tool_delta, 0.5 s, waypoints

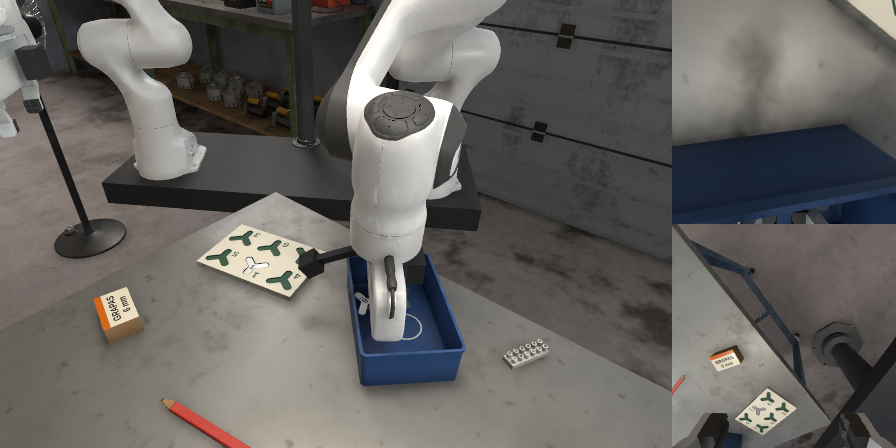R -422 214 570, 5 100 -3, -23 4 97, 80. L 62 431 447, 0 99 12, 1 -12 99, 9. Camera 1316, 0 57 82, 100 0 0

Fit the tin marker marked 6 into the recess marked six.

R500501500500500500500 L539538445504499536498
